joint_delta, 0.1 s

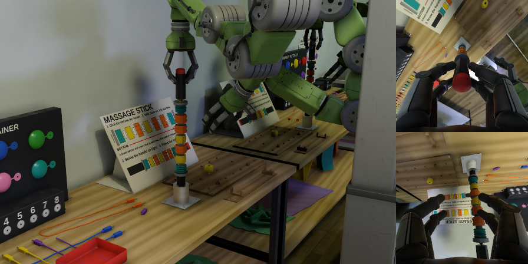R joints -14 -34 20 134 132 102 82, 411 -189 1008, 60 -14 -79, 23 97 0, 62, tips 18 -40 147, 18 39 147, -18 39 147, -18 -39 147. L joints -39 43 57 9 126 139 -160, 531 -163 1150, 0 0 -100, -82 -57 0, 21, tips 18 19 146, 18 -19 146, -18 -19 147, -18 18 146. Torso joints 812. Base. Camera -235 1155 1414, 45 -85 -28, -88 -47 0

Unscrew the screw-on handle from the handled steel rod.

R500500500500500500500501t500500500i500500500m500500500r500500500 L501500500500500501501497t500498500i500502500m500504499r500498500 B500500500
